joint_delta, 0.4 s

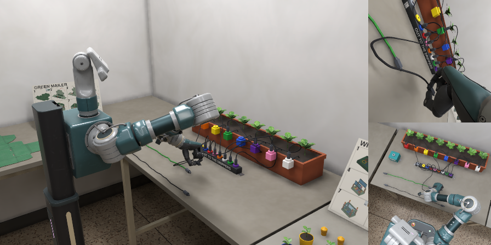R joints 111 25 -126 125 -131 83 -93, 488 -84 79, 11 -47 -88, 98 20 2, 2, tips 18 35 106, 18 58 108, 7 45 63, -10 43 56, -22 42 50. Torso joints 627. Base. Camera -362 -1272 836, 52 78 -35, 83 -56 -4

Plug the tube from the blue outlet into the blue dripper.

R505543589409619484570498t501511495i502488493m500499500r500499500l500500500 B500500500
